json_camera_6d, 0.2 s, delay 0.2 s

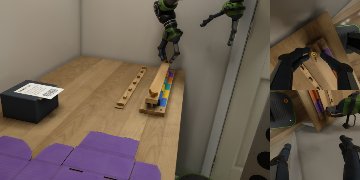R 367 -256 1077, -41 71 57, -70 -65 31, 126, tips 0 -75 146, 12 74 147, -12 74 147. L 157 -151 1154, -10 89 45, 66 39 -64, 27, tips 0 23 145, 12 -21 146, -12 -22 147. Base. Camera 373, 9 -92 -39
{"right": {"position": [0.367, -0.256, 1.077], "rotation": [-0.587, 0.267, -0.764, -0.697, -0.647, 0.309], "gripper": 0.126, "thumb": [0.000, -0.075, 0.146], "index": [0.012, 0.074, 0.147], "middle": [-0.012, 0.074, 0.147]}, "left": {"position": [0.157, -0.151, 1.154], "rotation": [0.749, -0.231, 0.621, 0.655, 0.393, -0.645], "gripper": 0.027, "thumb": [0.000, 0.023, 0.145], "index": [0.012, -0.021, 0.146], "middle": [-0.012, -0.022, 0.147]}, "base": [0.000, 0.000, 0.000]}

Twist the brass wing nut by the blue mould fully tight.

{"right": {"position": [0.367, -0.256, 1.077], "rotation": [-0.587, 0.268, -0.764, -0.697, -0.647, 0.309], "gripper": 0.126, "thumb": [0.000, -0.075, 0.146], "index": [0.012, 0.074, 0.147], "middle": [-0.012, 0.074, 0.147]}, "left": {"position": [0.160, -0.189, 1.138], "rotation": [0.751, -0.253, 0.610, 0.652, 0.424, -0.629], "gripper": 0.026, "thumb": [0.000, 0.023, 0.145], "index": [0.012, -0.022, 0.146], "middle": [-0.012, -0.022, 0.147]}, "base": [0.000, 0.000, 0.000]}
